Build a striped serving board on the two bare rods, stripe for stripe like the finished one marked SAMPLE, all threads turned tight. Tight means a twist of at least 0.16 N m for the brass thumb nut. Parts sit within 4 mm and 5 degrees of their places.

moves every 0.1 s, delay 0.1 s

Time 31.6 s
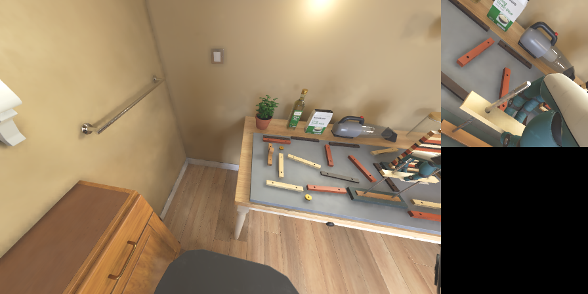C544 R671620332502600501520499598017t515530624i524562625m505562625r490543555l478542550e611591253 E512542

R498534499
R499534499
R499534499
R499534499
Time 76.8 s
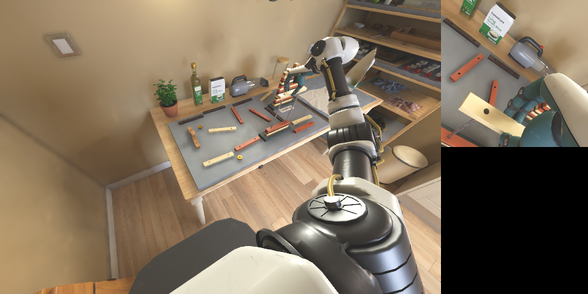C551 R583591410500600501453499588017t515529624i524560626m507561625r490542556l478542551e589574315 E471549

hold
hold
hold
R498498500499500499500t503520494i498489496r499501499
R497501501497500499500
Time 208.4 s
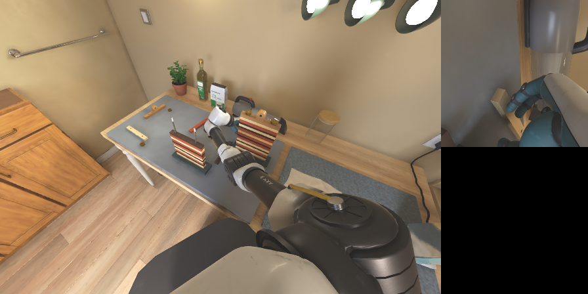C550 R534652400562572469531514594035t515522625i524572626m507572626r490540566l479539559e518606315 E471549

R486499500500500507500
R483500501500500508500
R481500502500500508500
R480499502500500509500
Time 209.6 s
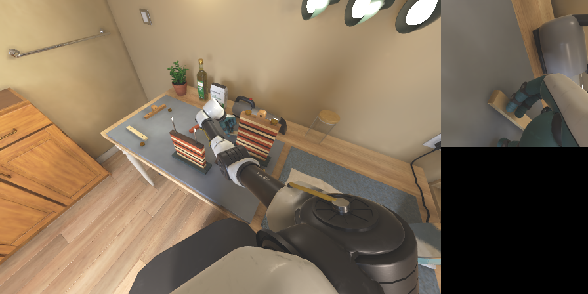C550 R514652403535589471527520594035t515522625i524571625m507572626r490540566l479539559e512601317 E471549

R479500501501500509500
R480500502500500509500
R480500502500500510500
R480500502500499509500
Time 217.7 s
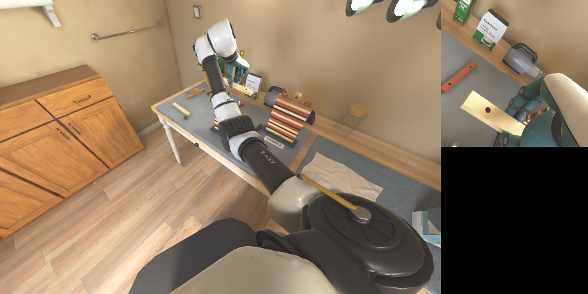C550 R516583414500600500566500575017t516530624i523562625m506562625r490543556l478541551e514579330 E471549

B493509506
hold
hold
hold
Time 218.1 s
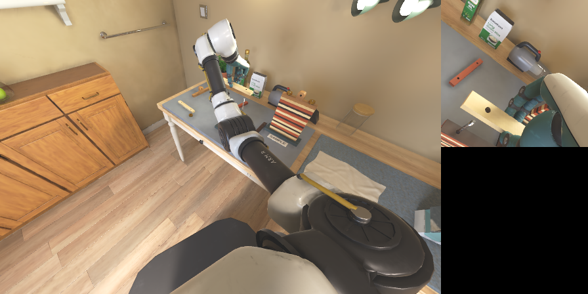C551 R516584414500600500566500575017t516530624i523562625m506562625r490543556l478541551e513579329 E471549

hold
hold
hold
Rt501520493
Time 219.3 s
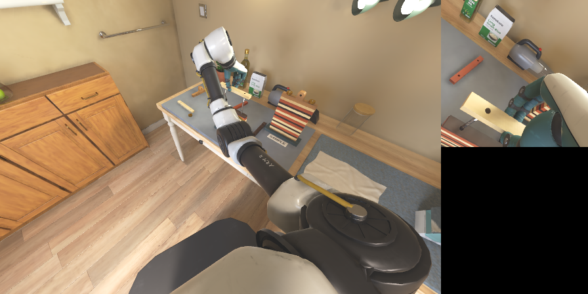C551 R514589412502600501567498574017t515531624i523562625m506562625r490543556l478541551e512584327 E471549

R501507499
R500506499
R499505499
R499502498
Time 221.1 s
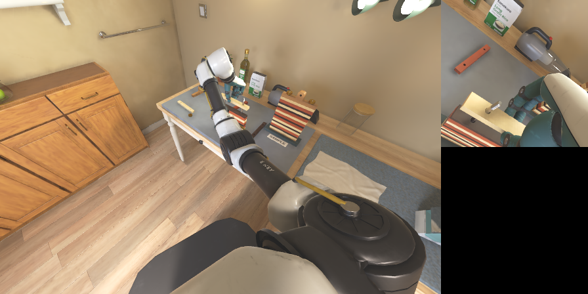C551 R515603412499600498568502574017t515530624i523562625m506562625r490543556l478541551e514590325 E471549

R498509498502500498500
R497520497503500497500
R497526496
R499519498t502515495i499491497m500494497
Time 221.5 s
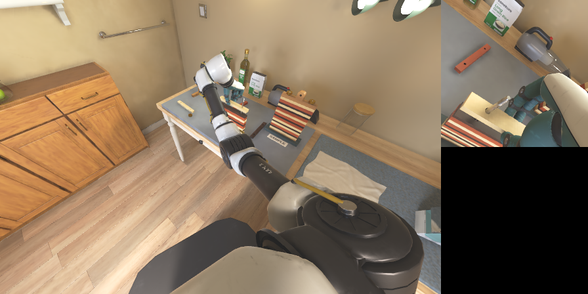C551 R514609412502600501568498574017t515530624i523562625m506562625r490543556l478541551e514595322 E471549

R500509499t501505499i500497499m500498499
Rt500499500i500501500m500501500
Rt500497500i500503500m500503500
R500498498t500496500i500505500m500505500
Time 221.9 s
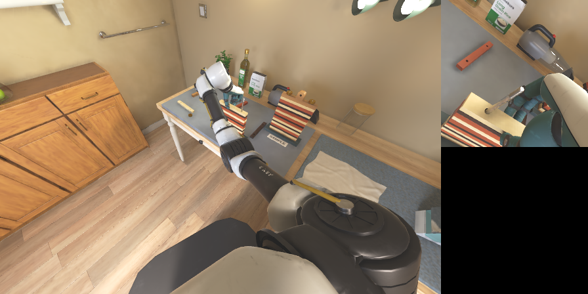C551 R514612412502600501568498574021t515528624i524564625m507564625r490543556l478541551e515596321 E471549

Rt500494500i500507500m500507500r500498504l500500503
Rt500496500m500505500r500499504l500499503
Ri500503500r500498507l501498506
Rl500499504
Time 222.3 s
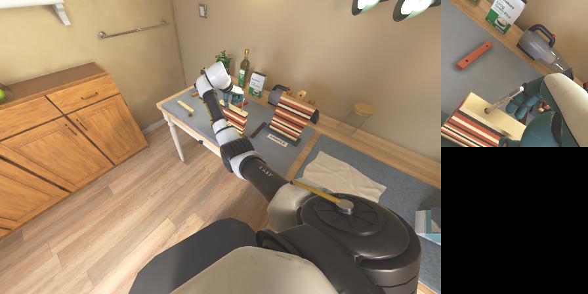C551 R515612412502600501568498574032t515523624i524570625m507570625r490541560l478540554e515596321 E471549

Rr500500504l500500503
Rr500500502l500500502
Rr500500502
hold
Rr500500502l500500501
R499492498t500499500i500502500m500501500
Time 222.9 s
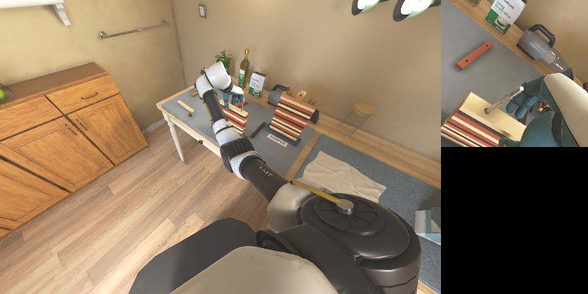C551 R515612412502600501568498574032t514523624i524570625m507571625r490541565l478540558e515596321 E471549

R499480498
R499463499
R500446499
R500441498
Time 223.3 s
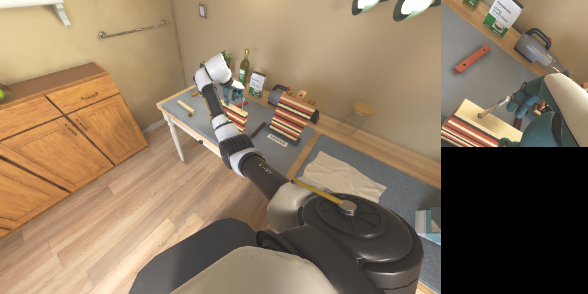C551 R514601412502600501568498573034t514522624i524572625m507571625r490541566l478540559e513591324 E471549

R500447498
R504464499499497500500
R511479502499491500500
R523493507498483499500
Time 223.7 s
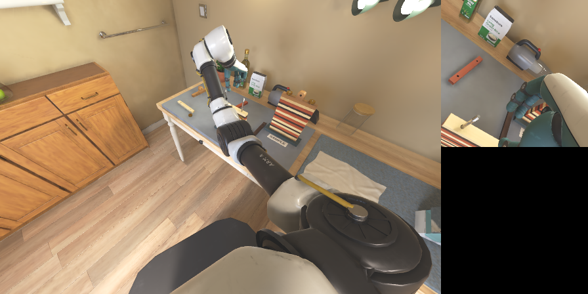C551 R516585412502600500564499576035t514522624i524572625m507571625r490541566l478540559e513582328 E471549

R535503512497474499500
R544511516495468499500
R546515518495465498500
R544518518495464497500
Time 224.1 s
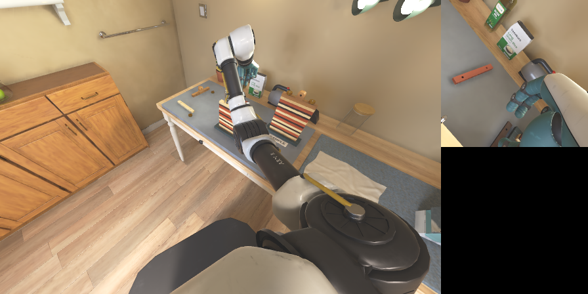C551 R531589418504600495531503595035t514522624i524572625m507571625r490541566l478540559e529584331 E471549

R542521517496463496500
R539525514496463495500l501499501
R536529509497463494500
R531533503498463494500
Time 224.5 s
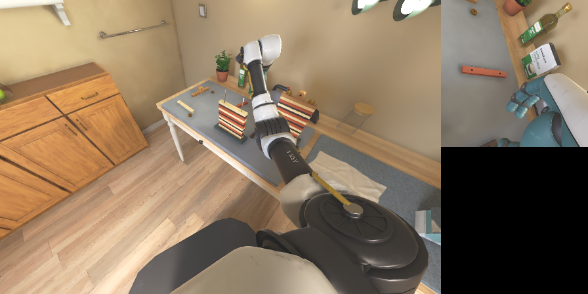C551 R547599424514599493483509598035t514522624i524572625m507571625r490541566l479539560e544582332 E471549

R526536496499463493500
R520539488500463493500
R515543481501463493500
R510546474502464493500
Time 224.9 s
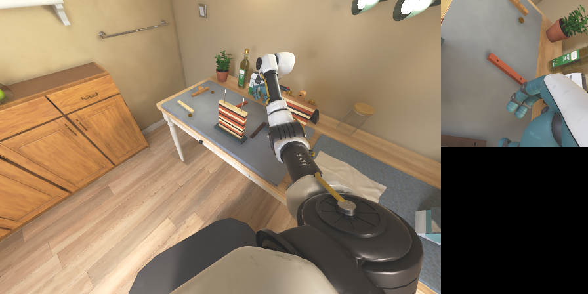C551 R556614421524597502440514578035t514522624i524572625m507571625r490541566l479539560e555587328 E471549

R507550468503464494500
R504552465503464495500
R502552466503465496500
R501546471502470497500
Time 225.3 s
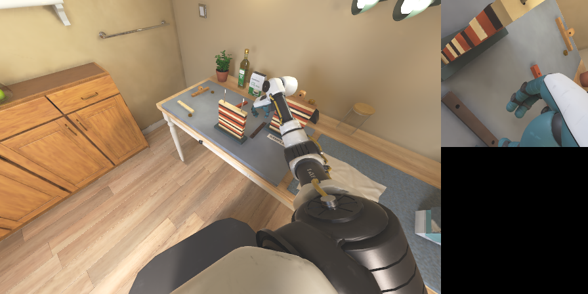C551 R558634410527594518411517543035t514522624i524572625m507571625r490541566l479539560e570598316 E471549

R501534480501478498500
R500520489501486499500
R500508495
hold
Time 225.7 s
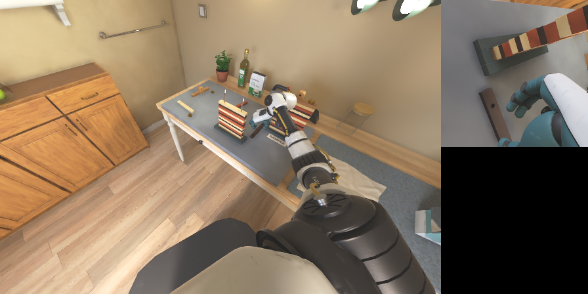C551 R558645406524594526404519522035t514522624i524572625m507571625r490541566l479539560e573600311 E471549

R500498498
hold
R500499498
R501505498
R502511497
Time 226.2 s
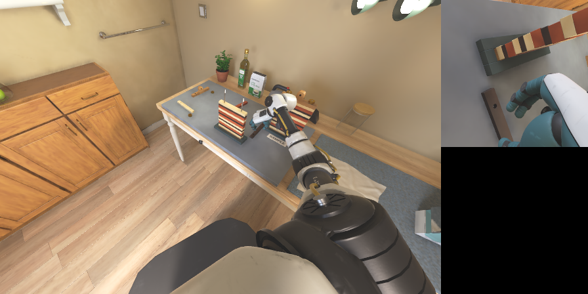C551 R558645406524594526404519523035t514522624i524572625m507571625r490541566l479539560e573600311 E471549

R502515497
R501515498
R500513498
R499510498
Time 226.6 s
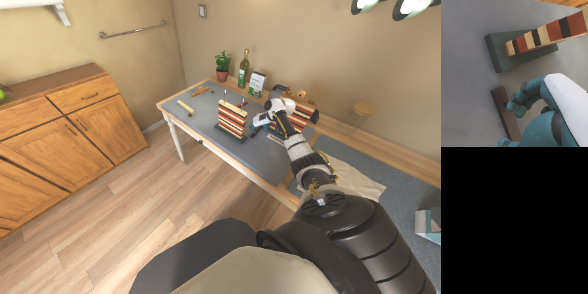C551 R559652405524594525404518523035t514522624i524572625m507571625r490541566l479539560e572602311 E471549

R500505499
R500503499
R499502499
R498502500499500499500
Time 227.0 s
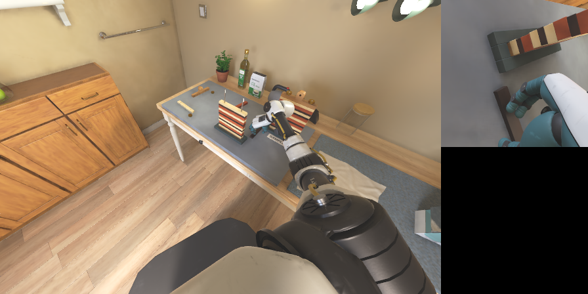C550 R559653406524594526404518523034t514522624i523570625m507571625r490541566l479539560e572602311 E471549

R496502501
R495502501i501503501
R494502501
R493501502i501507502
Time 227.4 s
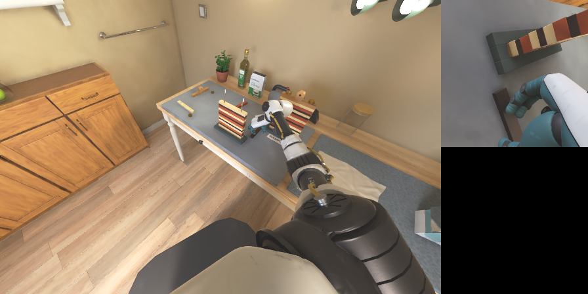C550 R557653406524594525404519522032t514522624i523567624m507571625r490541566l479539560e569603312 E471549

R492501502
R491500503
R489500503i501507501
R488500503i501509501
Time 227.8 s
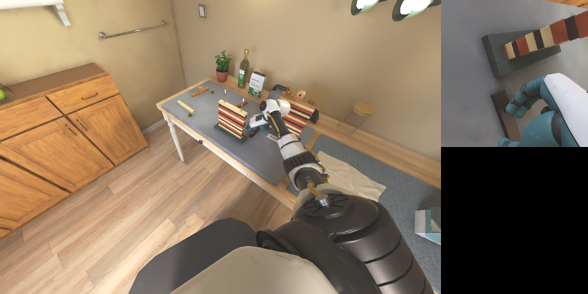C550 R554653408524594525404519522033t514522624i523568625m507571625r490541566l479539560e566603314 E471549

R486500504
R484500505i501509501
R483500505i501509501
R484500505
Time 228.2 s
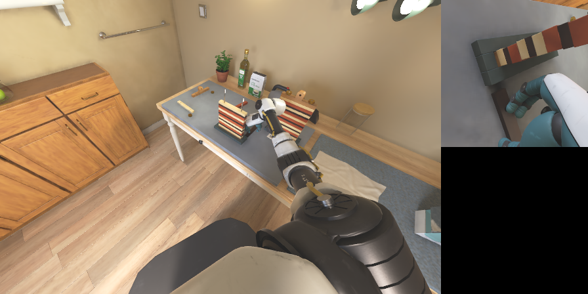C550 R549653410524594525404519523034t514522624i523571625m507571625r490541566l479539560e561603316 E471549

R489500503i501508501
R495499501i501508502
R498495498
R499489498
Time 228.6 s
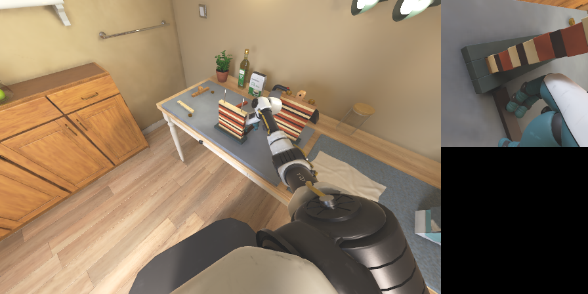C550 R547653411524594525404519522036t514522624i524574626m507571625r490541566l479539560e558603317 E471549

R499481498
R500475499i500497499
R500480498i500494498
R500489498i499494499
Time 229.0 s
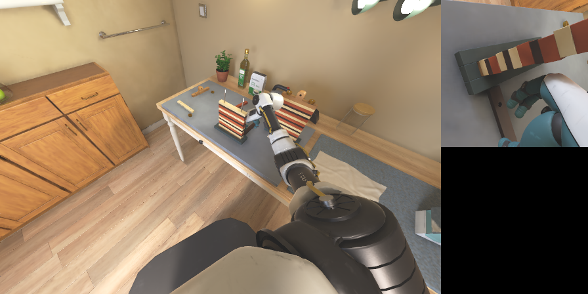C551 R547646411525594525404519522036t514522624i524575626m507571625r490541566l479539560e560602317 E471549

hold
hold
Ri500499500
R500497498498501502500
R500496496495503506500
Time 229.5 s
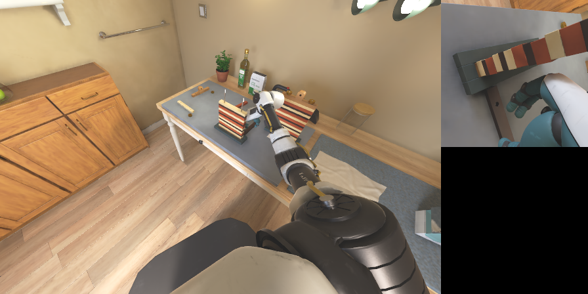C551 R547646410524594525404519522035t514522624i523572626m507571625r490541566l479539560e560601317 E471549

R501495495492505508500
R501496494491506509500
R500496495493505508500
hold
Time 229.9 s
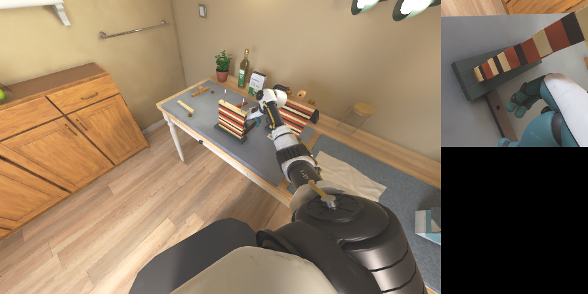C551 R547645409516598514404512527035t514522624i524572626m507571625r490541566l479539560e561598319 E471549

hold
hold
hold
B504503496
B512509489
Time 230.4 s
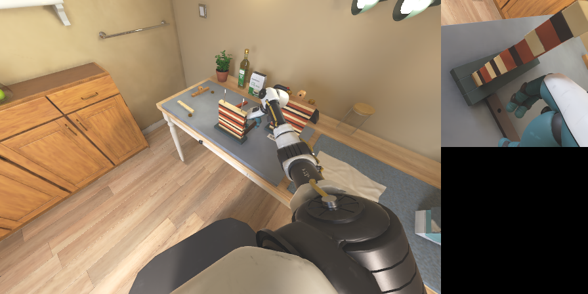C551 R547645408513598512405509528035t514522624i524572626m507571625r490541566l479539560e561598319 E471549

B521516481
B528522475
B535527468
B541530463
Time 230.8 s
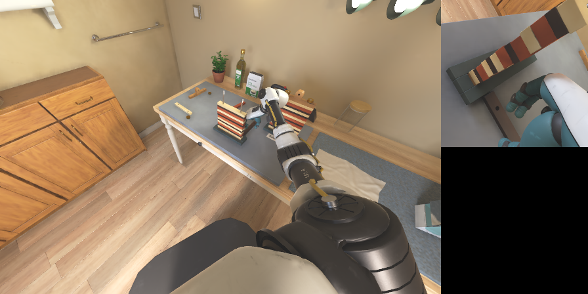C550 R546644408513598512405509528035t514522624i524572626m507571625r490541566l479539560e559598320 E471549

B546534459
B548535457
B550536455
B550536455
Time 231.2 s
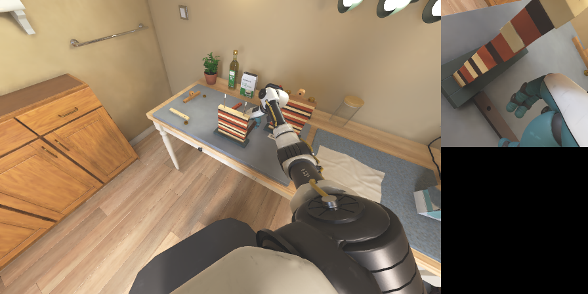C550 R546645409513598512405509528035t514522624i524572626m507571625r490541566l479539560e560598320 E471549

B547534458
B543532461
B538528466
B531523472
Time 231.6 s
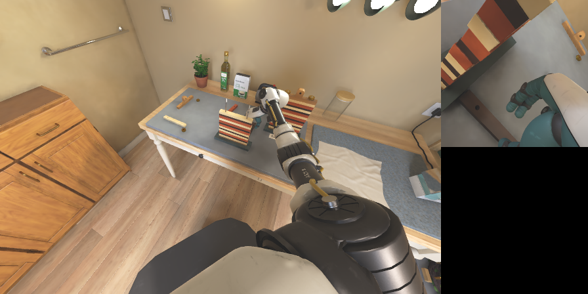C551 R547645408513598512405510528035t514522624i524572626m507571625r490541566l479539560e561598319 E471549

B523517479
B515511486
hold
hold
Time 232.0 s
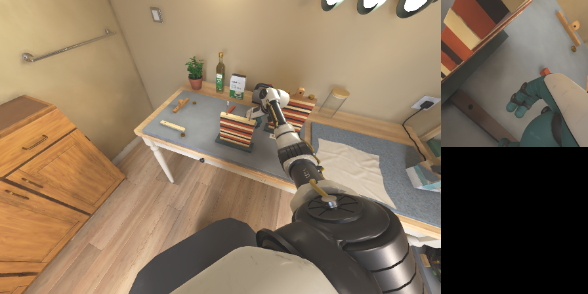C551 R548645408513598512405510528035t514522624i524572626m507571625r490541566l479539560e563598319 E471549

hold
hold
hold
hold
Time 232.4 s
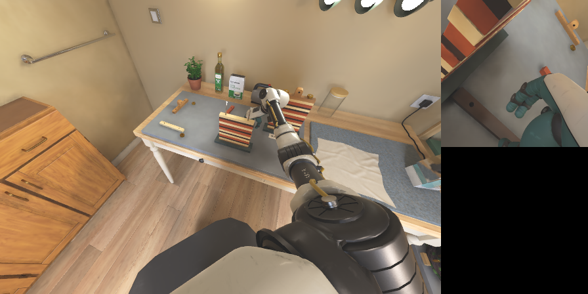C551 R547645408513598512405509528035t514522624i524572626m507571625r490541566l479539560e561598320 E471549

hold
hold
hold
hold
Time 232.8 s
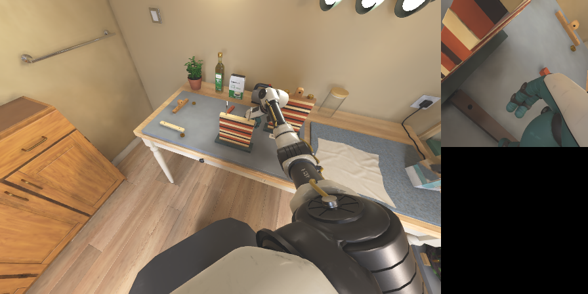C551 R547645408513598512405510528035t514522624i524572626m507571625r490541566l479539560e562598319 E471549

hold
R499501497497503504500
R499504496494506508500
R500507496492508511500
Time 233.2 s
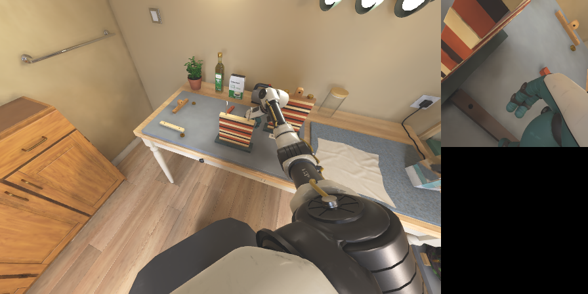C551 R546645408511599509405507530035t514522624i524572626m507571625r490541566l479539560e562597320 E471549

R500506496493507510500
R500503497495505507500
hold
hold
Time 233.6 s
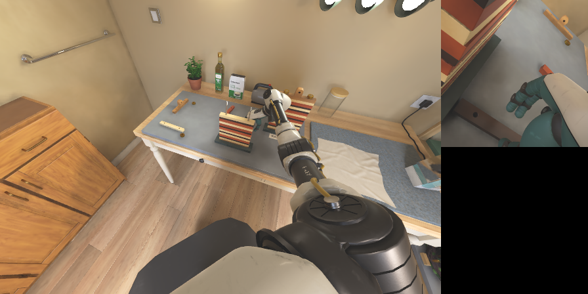C551 R546648407500600500407500538035t514522624i524572626m507571625r490541566l479539560e561595321 E471549

hold
R498505497
R496512497
R496517497
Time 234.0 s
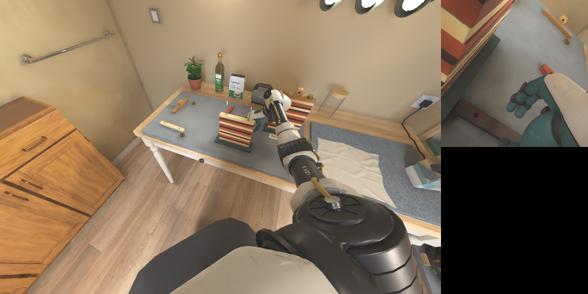C551 R546651407499600500407499538035t514522624i524572626m507571625r490541566l479539560e561596321 E471549

R498515498
R499512498
R499509498t501505500i500494500m500495500
R499505498t501510500m500490500
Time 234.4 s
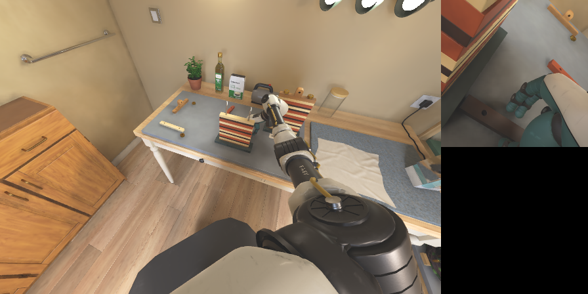C551 R545656407499600500407500538033t515523624i524571626m507571625r490541566l479539560e558595322 E471549

Rt500504500i500494500m500496500
Rt500504500i500494500m500495500
Rt500501500i500499500m499500500
Rt501509498i500496499m499496499r500500499l500501499
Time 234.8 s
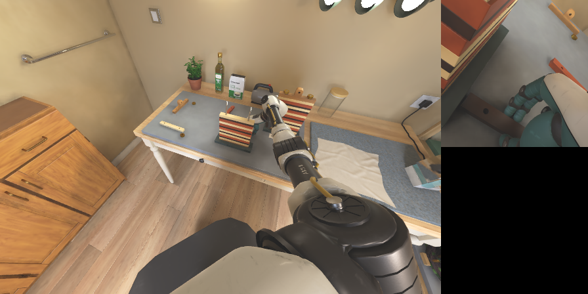C550 R545657407500600500407500538022t515527625i524564626m507564625r490541566l479539560e557595323 E471549

Rt502518495i499492497m499492497r500500497l500500497
R499499498500500500500t502523493i499490497m500490496l501500497
Rm500490496r500500497l501500497
Ri498490497r500500497l501501497
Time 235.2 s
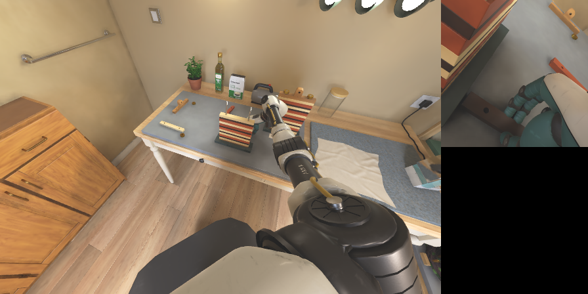C551 R545657407500600500407500538017t515530624i524562625m506562625r490541563l479539557e557595323 E471549

Rr500500497
Rr500500497l500500498
Rr500500497l500500498
hold
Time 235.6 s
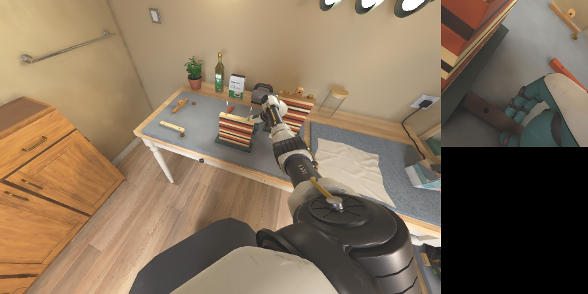C551 R545657407500600500407500538017t515530624i523562625m506562624r490540560l479540554e557595323 E471549

R499492497i499491497r500501497l500501498
R499479497
R500462500500505500500
R499447502500513500500r499501499l500501499
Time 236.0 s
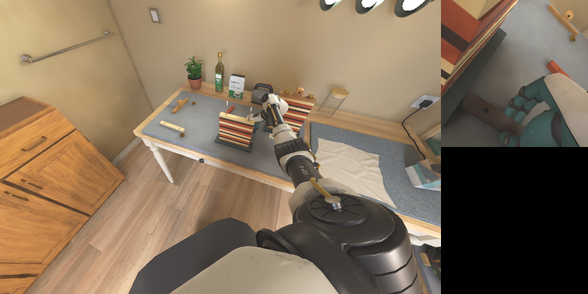C551 R545651407500600500408500539017t515530624i523562625m506562625r490541557l479541552e561596321 E471549

R497438504500522500500
R493436504500530500500
R490437505500536501500r500501499
R486442505500538501500
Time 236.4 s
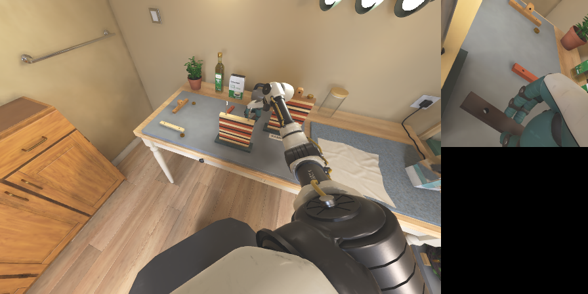C551 R543628409500600500428500569017t515530624i523562625m506562625r490542557l478541551e568597317 E471549

R482445504500540501500
R477450502500539500500
R473452500500539500500
R468454499500539500500
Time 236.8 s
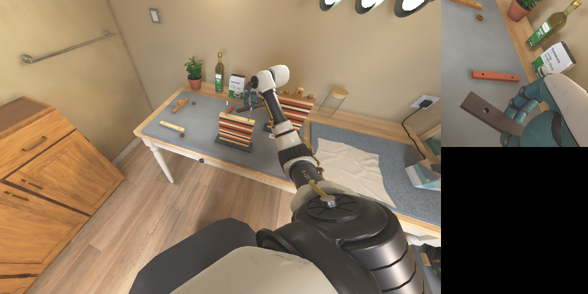C551 R535608411500600500472499596017t515530624i523562625m506562625r490543556l478541551e557600320 E471549

R464454499500539500500
R460453499499538500500
R460452500499535499500
R467459500499526499500
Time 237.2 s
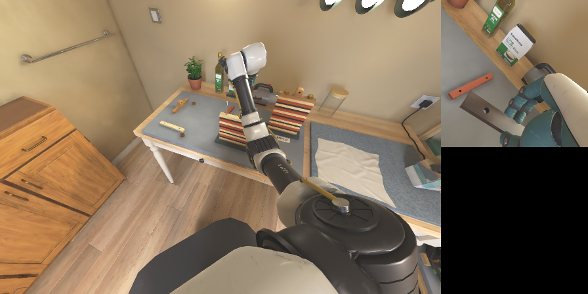C551 R522591411499600501522500598017t515530624i523562625m506562625r490543556l478541551e528593326 E471549

R477470500500516499500
R489484499500508499500
hold
hold
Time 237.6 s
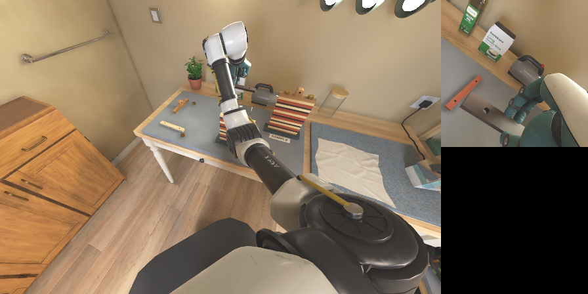C551 R517583412500600501537499593017t515530624i523562625m506562625r490543556l478541551e519586328 E471549

hold
hold
hold
hold
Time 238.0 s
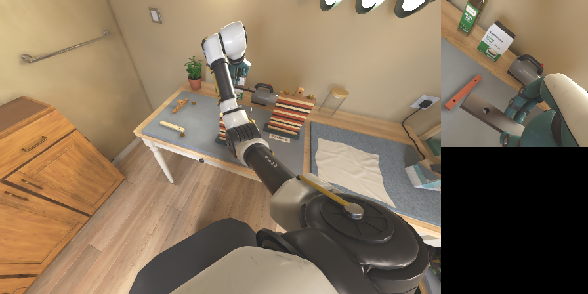C551 R516583411500600501536499593017t515530624i523562625m506562625r490543556l478541551e518586328 E471549

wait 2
B498501500
B489505499
R499498497 B475512499
B464517499
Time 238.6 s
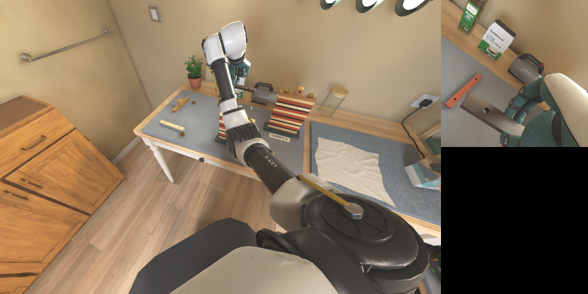C551 R516584410500600500536500593017t515530624i523562625m506562625r490543556l478541551e519586325 E471549

B460519498
B467515498
B481509499
hold
